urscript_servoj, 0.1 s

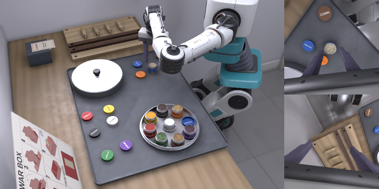R joints 125 17 -107 67 -57 98 -133, 515 -107 252, 0 0 -100, 0 100 0, 128. L joints 92 59 -85 127 95 -95 153, 352 229 67, -1 1 -100, -99 10 1, 58. Torso joints 268. Base. Camera 100 1378 983, 19 -69 -69, -97 -25 -1
servoj([2.1764, 0.2959, -1.8672, 1.1731, -1.0034, 1.7067, -2.3130]) # right
rq_move(0) # right
servoj([1.6096, 1.0315, -1.4914, 2.2243, 1.6583, -1.6617, 2.6673]) # left
rq_move(140) # left
set_torso([0.268])
set_base([0.000, 0.000, 0.0000])

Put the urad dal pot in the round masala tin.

servoj([2.1758, 0.2964, -1.8668, 1.1723, -1.0029, 1.7067, -2.3138]) # right
servoj([1.6020, 1.0243, -1.4904, 2.2193, 1.6503, -1.6472, 2.6765]) # left
set_base([0.000, 0.000, -0.0003])
